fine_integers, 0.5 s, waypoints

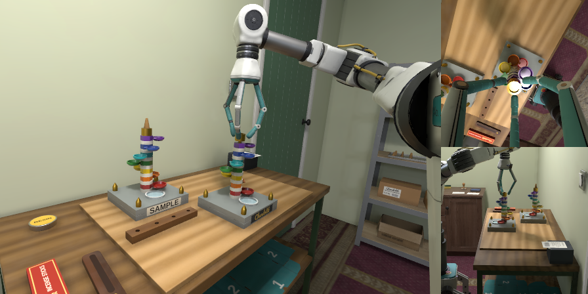R 465 -266 233, 1 0 -100, -98 21 0, 37, tips 0 -25 199, 21 12 199, -21 13 199. Base. Camera 152 290 310, 55 -81 -18, -82 -57 7
46501,-26563,23338,-19763,24372,-53,3658,0,-2459,19890,2136,1220,19915,-2143,1263,19931,0,0,0

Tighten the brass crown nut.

46453,-26541,23285,-30041,9059,52,3642,0,-2404,19884,2148,1220,19909,-2106,1254,19923,9,-10,1
